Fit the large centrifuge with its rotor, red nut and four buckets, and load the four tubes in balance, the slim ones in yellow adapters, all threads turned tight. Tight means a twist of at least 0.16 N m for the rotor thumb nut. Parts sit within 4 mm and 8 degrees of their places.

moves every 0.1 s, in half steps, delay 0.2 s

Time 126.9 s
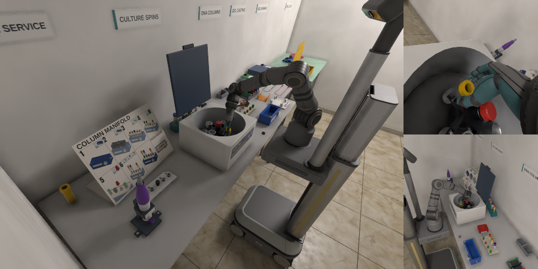C537 R546654465502600497461498408048t513509605i518570606m504569605e603568448

R484436501500514500500
R471442502500526500500e524486497
R459454502500538500500e516492491
R452462501500542500500
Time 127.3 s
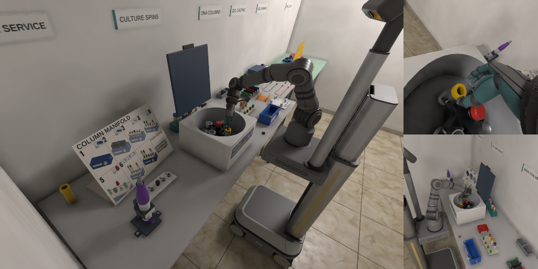C537 R545645465502600497459498409048t513509605i518570606m504569605e607565449

R451468502500544500500
R451470502501546502500
R451470504501546502500
R451470502501546502500
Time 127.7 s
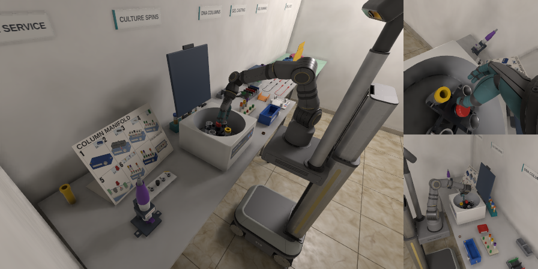C537 R537638465501600497439498421048t513509605i518570606m504569605e610564447

R451470502501544502500
R451470502500544500500e497508476
R451470502501544502500e494510473
R451470502500542500500
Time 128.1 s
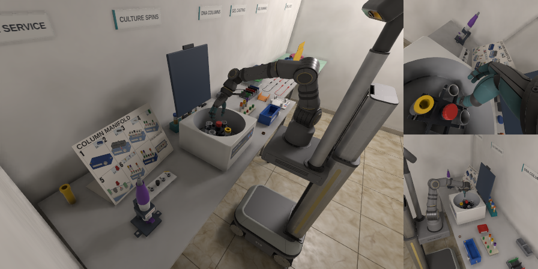C537 R529634465500600497421498438048t513509605i518570606m504569605e611563445

R452472501501536502500
R457474504500526500500
R468480503501516502500
R482488503
